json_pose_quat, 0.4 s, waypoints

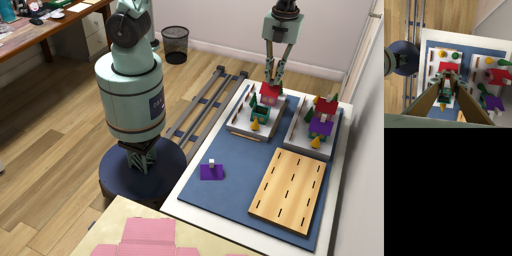R 610 87 951, 0 0 -100, 100 1 0, 13. Camera 808 -1013 1629, -33 68 -66, 90 44 0
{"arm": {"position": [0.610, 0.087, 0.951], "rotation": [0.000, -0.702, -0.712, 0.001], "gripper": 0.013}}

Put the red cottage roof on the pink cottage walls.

{"arm": {"position": [0.610, 0.088, 0.940], "rotation": [-0.004, -0.702, -0.712, 0.003], "gripper": 0.009}}
